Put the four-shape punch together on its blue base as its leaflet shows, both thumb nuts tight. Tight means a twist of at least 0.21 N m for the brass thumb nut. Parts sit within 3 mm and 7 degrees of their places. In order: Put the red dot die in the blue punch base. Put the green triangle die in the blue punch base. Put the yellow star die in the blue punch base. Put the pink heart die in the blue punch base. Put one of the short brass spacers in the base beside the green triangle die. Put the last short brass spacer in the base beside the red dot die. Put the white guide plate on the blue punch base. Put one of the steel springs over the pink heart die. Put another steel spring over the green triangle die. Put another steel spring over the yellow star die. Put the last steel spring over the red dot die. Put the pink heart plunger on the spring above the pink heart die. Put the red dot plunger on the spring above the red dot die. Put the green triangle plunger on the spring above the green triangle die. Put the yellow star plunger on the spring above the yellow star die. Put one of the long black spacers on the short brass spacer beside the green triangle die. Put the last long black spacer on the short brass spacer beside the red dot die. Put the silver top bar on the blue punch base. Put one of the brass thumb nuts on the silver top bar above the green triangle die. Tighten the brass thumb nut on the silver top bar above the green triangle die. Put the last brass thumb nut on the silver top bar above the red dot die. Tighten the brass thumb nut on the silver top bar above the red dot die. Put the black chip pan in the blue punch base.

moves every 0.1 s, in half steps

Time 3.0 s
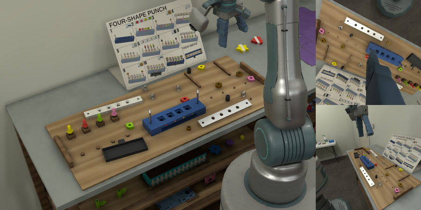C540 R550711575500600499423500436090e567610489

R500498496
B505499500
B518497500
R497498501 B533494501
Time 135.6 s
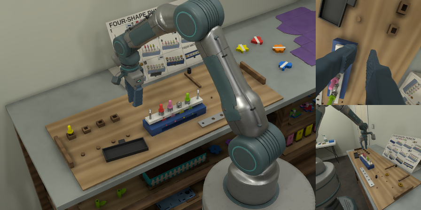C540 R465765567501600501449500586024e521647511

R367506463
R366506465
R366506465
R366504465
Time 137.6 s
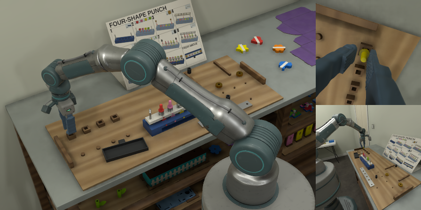C540 R407783552500600500449500586024e484681511

hold
hold
R503498499
hold
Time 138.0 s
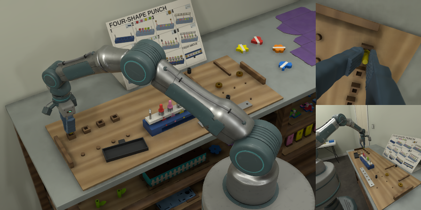C540 R407784552500600500449500586011e484681511

hold
R503496499
R503494499
R503486499
R506462501
R518438504
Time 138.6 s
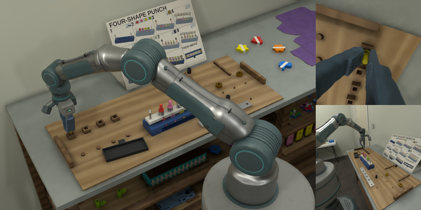C540 R407781552500600500449500586010e485679511

R557428511
R594432521
R622448527
R632462530
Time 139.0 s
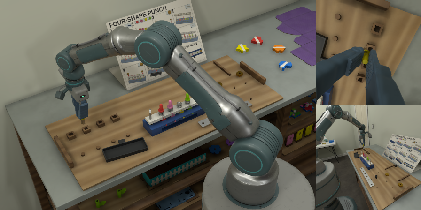C540 R424768555499600500449499586010e498663510

R636470531
R636470531501500498500
R637470530
R637470530
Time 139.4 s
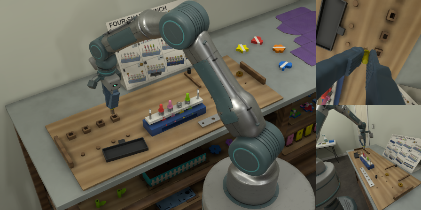C540 R448764561499600500449499586010e515649509

R637470530
R636470531
R636470531
R636470531
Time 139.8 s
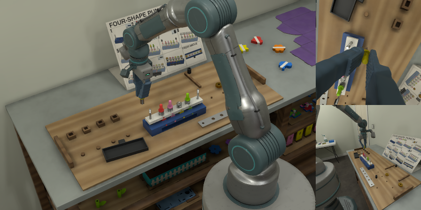C540 R479757568499600500449499586010e532640506

R637472530
R632478530502500496500
R608508525
R576542516
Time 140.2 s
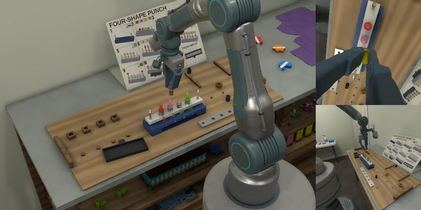C540 R506754573499600501449499586010e544636504

R540556510
R514546502
R501522498
R500506496
